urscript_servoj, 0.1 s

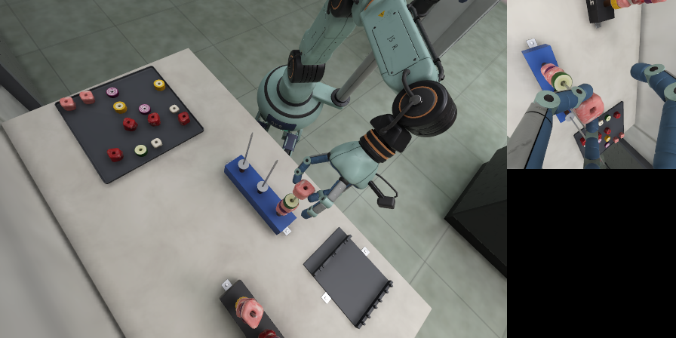R joints -26 5 76 -37 71 103, 556 92 281, 46 -33 -82, 20 -87 46, 57, tips 0 -7 146, 50 29 147, -38 23 147. Torso joints 63. Base. Camera 773 -45 743, -44 0 -90, -32 93 16
servoj([-0.4475, 0.0855, 1.3261, -0.6535, 1.2451, 1.8029])
rq_move(153)
set_thumb([0.000, -0.007, 0.146])
set_index([0.050, 0.029, 0.147])
set_middle([-0.038, 0.023, 0.147])
set_torso([0.063])
set_base([0.000, 0.000, 0.0000])

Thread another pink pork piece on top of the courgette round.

servoj([-0.4383, 0.0823, 1.4428, -0.6765, 1.1492, 1.8696])
rq_move(180)
set_thumb([0.000, -0.003, 0.144])
set_middle([-0.029, 0.017, 0.146])
